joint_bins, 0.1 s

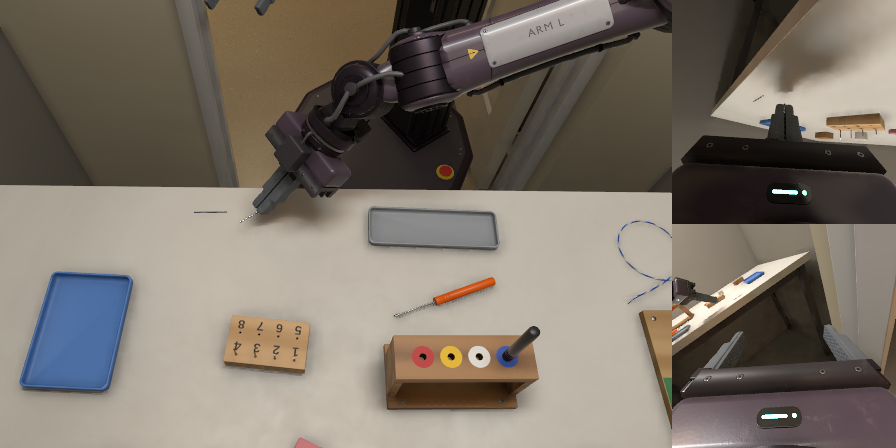R joints -21 42 -57 104 38 13 -138, 337 -85 9, 87 45 -20, 37 -86 -34, 110. L joints 6 66 -39 106 -12 -31 -99, 528 311 42, 70 -7 -71, 1 100 -8, 1. Torso joints 773. Camera 714 679 721, -32 -37 -87, -81 59 5

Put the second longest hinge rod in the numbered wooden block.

128 128 128 128 128 128 128 255 124 130 139 127 121 130 164 0 128
